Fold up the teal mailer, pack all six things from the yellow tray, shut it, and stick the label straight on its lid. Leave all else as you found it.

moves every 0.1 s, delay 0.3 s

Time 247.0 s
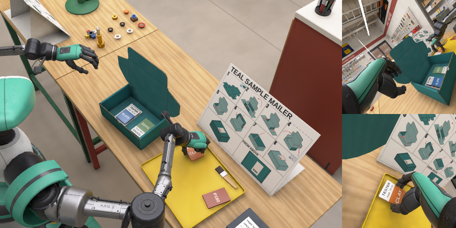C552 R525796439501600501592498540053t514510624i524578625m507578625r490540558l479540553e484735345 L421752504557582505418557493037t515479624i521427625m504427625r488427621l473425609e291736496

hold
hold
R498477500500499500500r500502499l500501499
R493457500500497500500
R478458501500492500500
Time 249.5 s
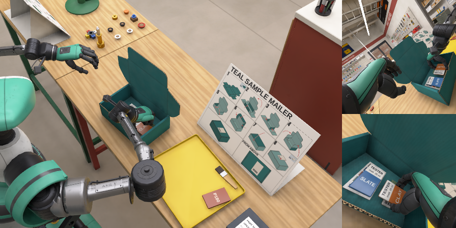C552 R472798467501600501572498570053t515510624i524578625m506578625r490543556l478542551e484735370 L421752504557582505418557493037t515479624i521427625m504427625r488427621l473425609e290736496

Rt500499500i500502500m500502500
Rt500498500i500503500m500502500
Rt501495500i500507500m500507500r500499501l500499501
Ri500507500r500499502l501497503
Rt501499500m500507500r500498506l500499504
Rt500502500r500499504l501498504
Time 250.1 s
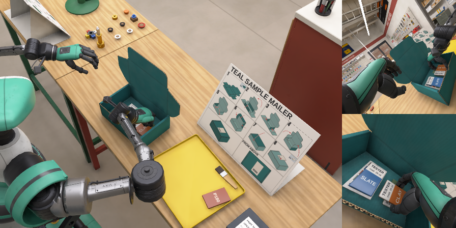C552 R472799467501600501572498570061t514506624i524582626m506582625r490543556l478542551e484735371 L421752504557582505418557493037t515479624i521427625m504427625r488427621l473425609e291736496

Rm500501500r500498507l501499505
Rr500499505l500500503
R500497500l500500503
R500483500r500500502e500489498
R500470500e499483498
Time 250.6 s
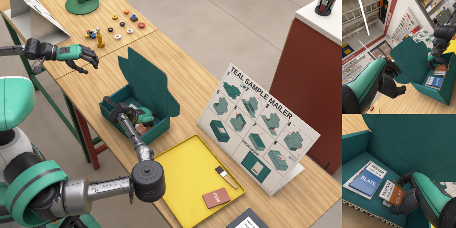C552 R472799467501600501572498570067t515506624i524587625m506588625r490540564l479539557e484735371 L421752504557582505418557493037t515479624i521427625m504427625r488427621l473425609e291736496

R499476500l501500501
hold
hold
R500500500
R500496499t500497500i500503500m500503500
